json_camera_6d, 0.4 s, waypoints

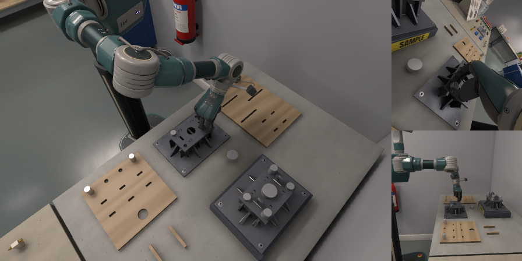R 48 -21 834, -4 53 84, -59 67 -45, 14, tips 15 31 124, 24 59 125, 7 61 126, -10 43 56, -22 41 51. Base. Camera 1641, -2 -53 -84
{"arm": {"position": [0.048, -0.021, 0.834], "rotation": [0.807, 0.516, -0.287, -0.589, 0.670, -0.453], "gripper": 0.014, "thumb": [0.015, 0.031, 0.124], "index": [0.024, 0.059, 0.125], "middle": [0.007, 0.061, 0.126], "ring": [-0.010, 0.043, 0.056], "little": [-0.022, 0.041, 0.051]}, "base": [0.000, 0.000, 0.000]}

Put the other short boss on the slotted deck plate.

{"arm": {"position": [0.049, -0.020, 0.836], "rotation": [0.807, 0.515, -0.288, -0.589, 0.670, -0.453], "gripper": 0.015, "thumb": [0.015, 0.030, 0.124], "index": [0.024, 0.060, 0.125], "middle": [0.007, 0.062, 0.126], "ring": [-0.011, 0.044, 0.055], "little": [-0.021, 0.040, 0.052]}, "base": [0.000, 0.000, 0.000]}
